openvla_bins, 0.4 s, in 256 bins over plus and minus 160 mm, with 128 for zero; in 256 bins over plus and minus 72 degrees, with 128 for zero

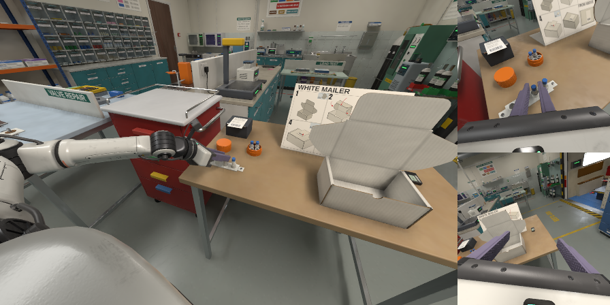R 491 96 35, 44 -17 88, 72 65 -24, 128. L -18 16 621, 61 14 78, 67 43 -60, 22. Base. Head 35 36. Camera 427, 0 -81 -59

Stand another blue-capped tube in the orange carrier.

128 128 128 128 128 128 255 128 128 128 128 128 128 19 128 128 128 128 128
